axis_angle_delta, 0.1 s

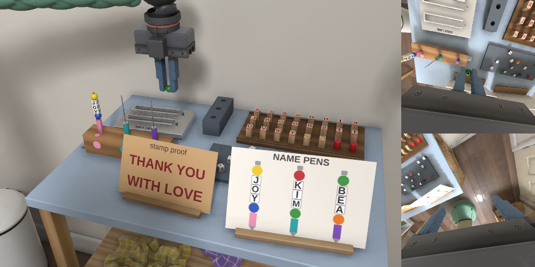R 718 -256 328, 0 0 -100, 0 -100 0, 110. L 770 289 182, 0 0 -100, 22 -98 0, 13. Camera 154 -184 553, 71 46 -54, 52 -85 -3

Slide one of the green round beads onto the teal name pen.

right position: -0.1 0.0 0.0; rotation: -0.98 -0.21 -0.04 0.1
left position: -1.9 4.1 1.4; rotation: 0.47 0.88 0.09 0.3; gripper: 0.0
